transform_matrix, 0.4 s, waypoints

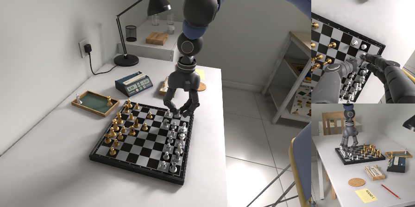R 532 -197 85, 0 0 -100, -90 -44 0, 10, tips 0 -15 177, 15 14 179, -15 21 178. Camera 442 338 532, 26 -74 -62, -93 -36 4
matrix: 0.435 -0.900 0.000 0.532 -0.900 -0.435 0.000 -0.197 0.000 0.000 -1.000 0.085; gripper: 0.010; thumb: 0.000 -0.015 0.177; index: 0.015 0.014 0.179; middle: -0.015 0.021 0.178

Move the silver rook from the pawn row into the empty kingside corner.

matrix: 0.494 -0.870 -0.003 0.506 -0.870 -0.494 -0.006 -0.226 0.004 0.005 -1.000 0.080; gripper: 0.000; thumb: 0.000 -0.013 0.176; index: 0.015 0.011 0.177
